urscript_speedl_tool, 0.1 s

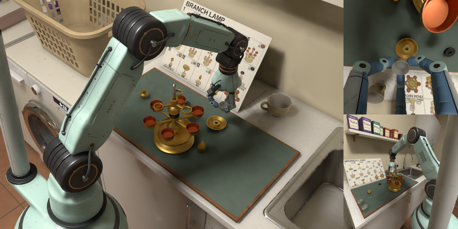R 176 892 981, 0 100 1, -36 0 93, 31, tips 0 -23 145, 20 11 145, -21 12 145. Base. Camera 1014, 0 69 72, 100 0 0

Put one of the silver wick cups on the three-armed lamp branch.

speedl(in_tool([0.148, -0.080, -0.137, 0.00, -0.06, -0.19]), a=5)
rq_move(225)
set_thumb([0.000, 0.000, 0.000])
set_index([0.000, 0.000, 0.000])
set_middle([0.000, 0.000, 0.000])
set_base([0.000, 0.000, 0.00])
